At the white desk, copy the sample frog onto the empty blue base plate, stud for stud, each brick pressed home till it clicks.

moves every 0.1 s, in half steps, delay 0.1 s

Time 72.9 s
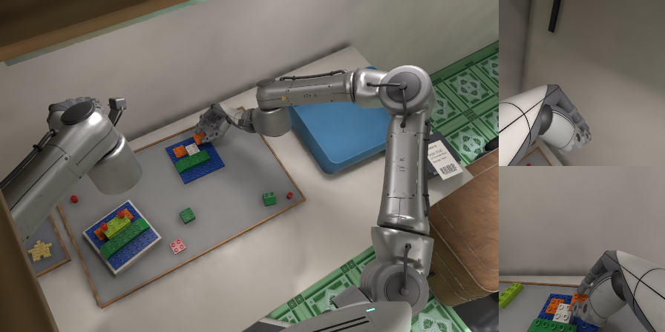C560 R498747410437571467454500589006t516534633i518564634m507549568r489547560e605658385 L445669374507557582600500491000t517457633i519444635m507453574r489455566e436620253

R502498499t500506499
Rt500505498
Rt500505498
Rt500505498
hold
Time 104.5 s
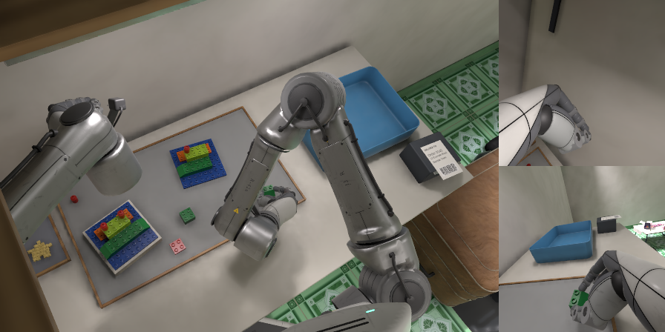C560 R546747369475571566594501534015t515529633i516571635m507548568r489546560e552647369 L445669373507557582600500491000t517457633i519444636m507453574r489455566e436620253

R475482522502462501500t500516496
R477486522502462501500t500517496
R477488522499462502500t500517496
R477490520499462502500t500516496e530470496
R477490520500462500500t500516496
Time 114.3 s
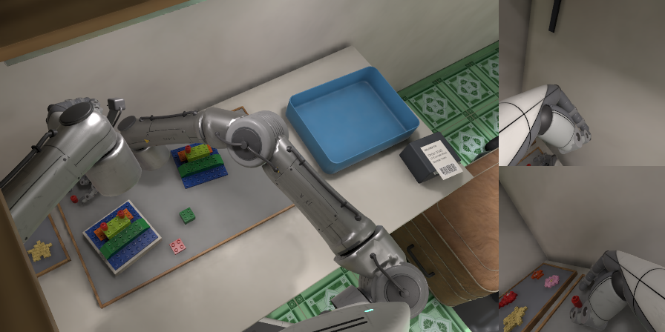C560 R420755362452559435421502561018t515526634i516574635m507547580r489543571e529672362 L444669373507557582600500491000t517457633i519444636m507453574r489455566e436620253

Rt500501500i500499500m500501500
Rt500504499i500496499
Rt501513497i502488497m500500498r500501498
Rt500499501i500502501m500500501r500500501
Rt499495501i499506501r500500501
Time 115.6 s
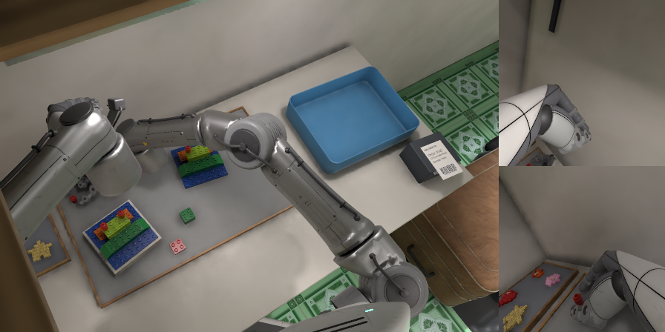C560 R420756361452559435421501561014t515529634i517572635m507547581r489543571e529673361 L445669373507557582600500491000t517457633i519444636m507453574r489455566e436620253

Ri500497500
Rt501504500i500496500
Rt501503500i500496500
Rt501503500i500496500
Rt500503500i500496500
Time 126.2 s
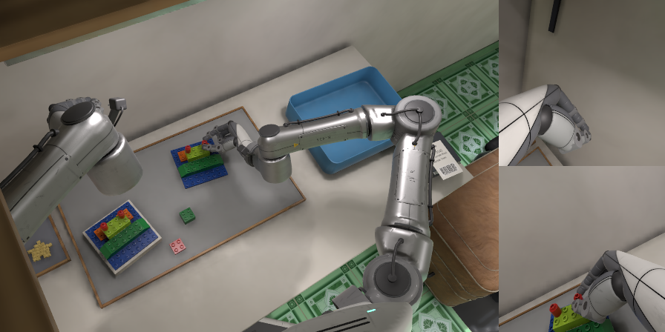C560 R503744402419558503504501600002t516537634i517563635m507548568r489547560e622684387 L445669374507557582600500491000t517457633i519444636m507453574r489455566e436620253

Rt501519493
R501500498t501519493
Rt501519493
R501502498t501520493
R499504498t501520493
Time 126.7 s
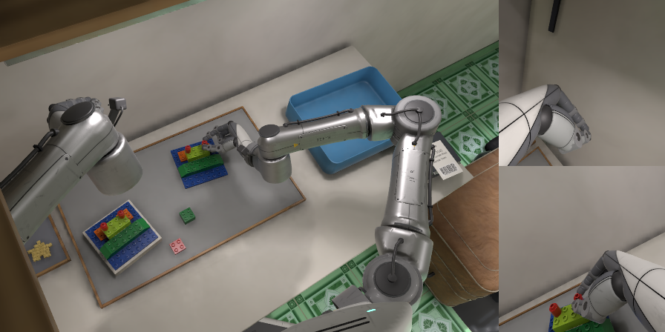C560 R503744402419558503504501600002t516537634i517563635m507548568r489547560e622684387 L445669374507557582600500491000t517457633i519444636m507453574r489455566e436620253

R499506498t501520493
Rt501520493
Rt501519493
Rt501519493
Rt501519493
Rt501519493
Rt501515495i503486495
R501500498t500505499i501495499
R501498498t500499500i500501500
R501496498
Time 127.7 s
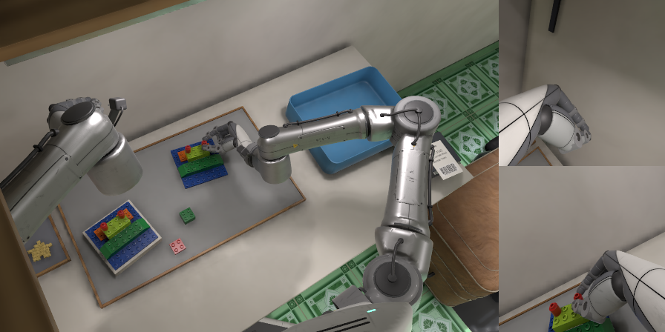C560 R503745402419558503504500600003t516537634i518564635m507548568r489547560e621684387 L445669374507557582600500491000t517457633i519444636m507453574r489455566e436620253

R501492498t500499500
R507474498i500501500
R515454498t500498500i500503500
R526432497t499494500i499507500m500499503r500499503
R533418495t498491500i499510500m500500505r500499506
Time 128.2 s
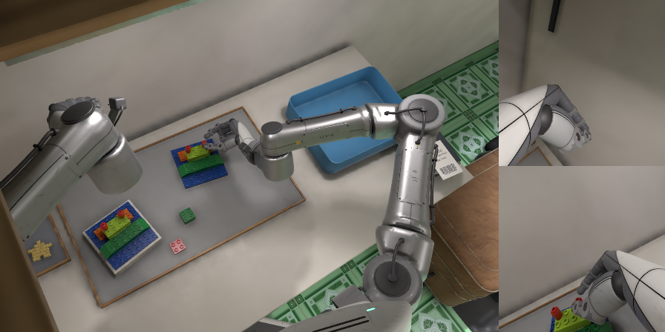C560 R504740402419558503504500600006t516535634i517566635m507548568r489547560e624681386 L445669374507557582600500491000t517457633i519444636m507453574r489455566e436620253

R543418496t498489500i499511500m500497506e548442472
R549428496t498489500i500511500m499499507r500499506
R547448497t498489500i500511500m499500506r500498505
R536464498502498501500t498490500i500510500m500501505r500498504
R520482497
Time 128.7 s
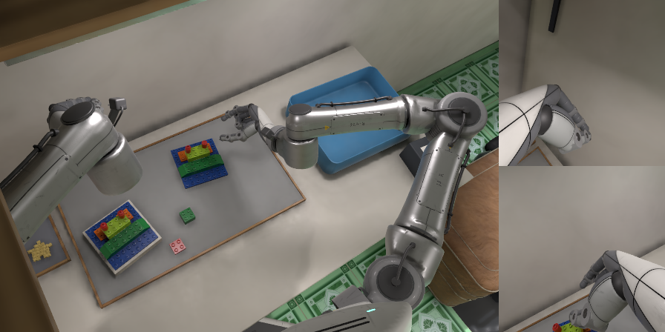C560 R515722401419558503504500600028t513520634i516582635m507546577r489545569e637668379 L445669374507557582600500491000t517457633i519444636m507453574r489455566e436620253

R507492498500500500500
Rm500500501
R499498498
Lt500498499i500502499
Lt499506500i499493501m500500501r500501501
Lt496521501i498477502m500500504r500501504
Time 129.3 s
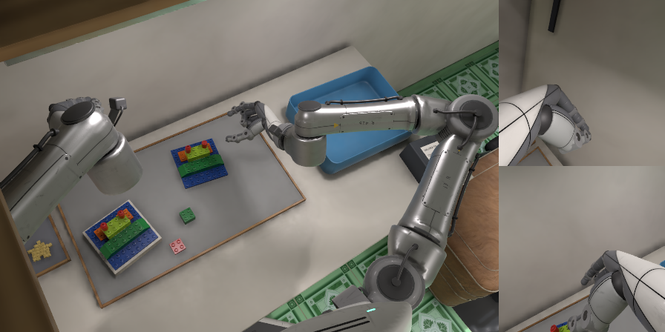C560 R518720401419558503504500600039t512513634i516588635m507547580r489543571e640667377 L445669374507557582600500491000t517457633i518444635m507453574r489455566e436620253

Lt495530501i498469501m500500506r500501505
Lt496525500i499473499m500501504
Lm500500502r500500502
Lt499504499m500500501
Li500499500
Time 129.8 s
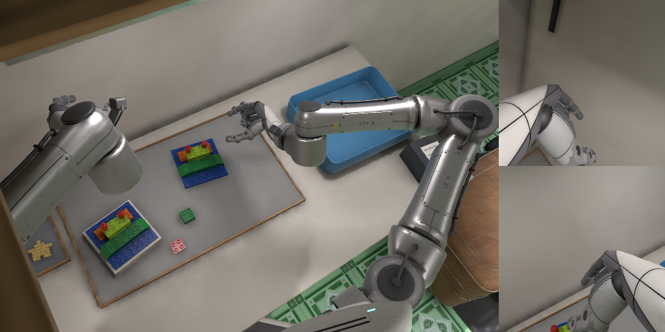C560 R518720401419558503504500600039t512513634i516588635m507547580r489543571e640667377 L445669374507557582600500491039t512487634i517411636m507453580r489456571e436620253

hold
hold
Li500501500
hold
Lt500499501i500501500
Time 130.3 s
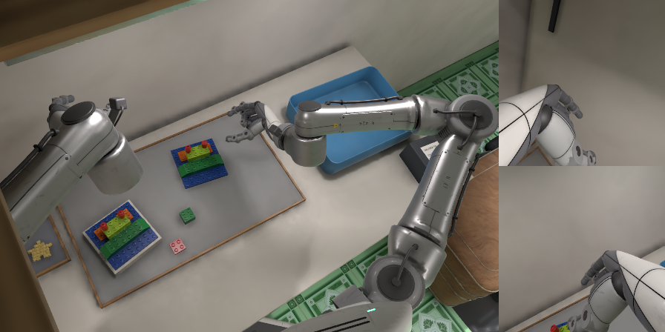C560 R518720401419558503504500600039t512513634i516588635m507547580r489543571e640667377 L445669374507557582600500491040t512488633i517410636m507453580r489456571e436620253

hold
Lt500499500
hold
hold
hold
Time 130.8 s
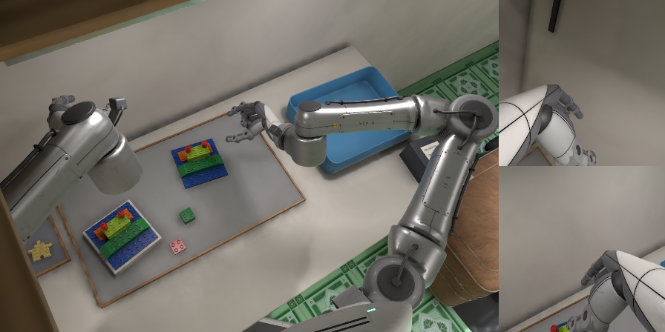C560 R518720401419558503504500600039t512513634i516588635m507547580r489543571e640667377 L445669374507557582600500491039t512488634i517411636m507453580r489456571e436620253

done
